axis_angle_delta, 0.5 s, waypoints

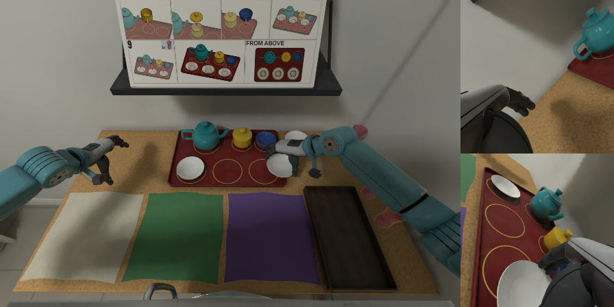R 515 -171 52, 2 3 -100, 65 75 4, 90, tips 15 -8 124, 21 98 126, 4 96 125. L 493 358 93, 17 -1 -99, -98 9 -17, 96, tips 16 18 119, 21 -111 121, 4 -112 122. Base. Head 0 52. Camera 124 0 614, 61 0 -79, 0 -100 0

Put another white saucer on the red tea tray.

right position: 0.3 7.1 -0.2; rotation: -0.14 0.11 0.99 1.1; gripper: 7.6; thumb: 0.0 1.2 0.2; index: -0.1 -1.0 0.1; middle: 0.0 -0.3 0.0
left thumb: 0.0 0.0 0.0; index: 0.0 0.0 0.0; middle: 0.0 0.0 0.0
base: 0.0 0.0 0.0
